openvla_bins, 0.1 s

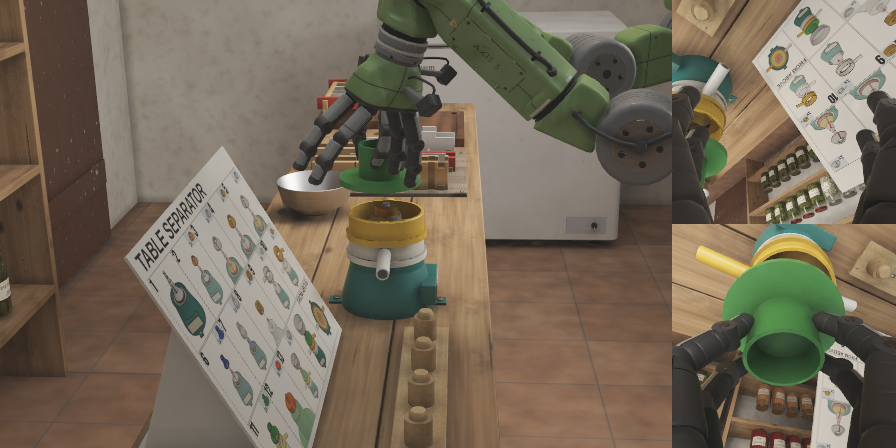R 63 -98 1469, -15 95 26, 31 30 -90, 44, tips 19 -30 146, 18 30 146, -18 30 146, -18 -31 146. L 27 -67 1292, -30 87 38, -79 0 -61, 126, tips 18 74 147, 18 -74 146, -18 -74 146, -18 74 146. Base. Camera 594, -3 -95 -32

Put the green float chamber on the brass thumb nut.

130 131 128 128 128 128 58 128 128 128 128 128 128 128 128 128 128 128 128 128 128 128 128 128 128 255 128 128 128 128 128 128 128 128 128 128 128 128 128 128 128
